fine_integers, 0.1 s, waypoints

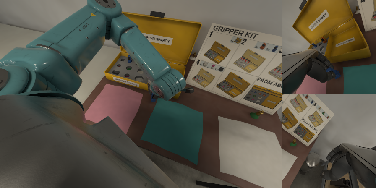R 619 -391 182, 0 0 -100, 99 13 0, 40, tips 15 19 124, 21 74 125, 4 74 125. L 406 208 56, 0 0 -100, -53 -85 0, 10, tips 14 -33 124, 22 -57 126, 4 -59 125. Base. Head 43 54. Camera 144 50 477, 43 40 -81, 68 -73 0
61896,-39116,18206,-20674,-23635,29,4008,1517,1912,12405,2105,7402,12540,421,7438,12506,40593,20788,5551,-30162,8642,43,985,1443,-3324,12440,2162,-5720,12598,358,-5897,12502,0,0,0,7499,9486

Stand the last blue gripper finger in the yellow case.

61872,-39068,18294,-20717,-23648,32,4036,1475,1885,12386,2102,7522,12542,418,7351,12509,40666,20856,9151,-30212,8517,104,0,1694,-4937,11947,2046,-4542,12171,398,-5483,12341,1,1,0,7419,9490
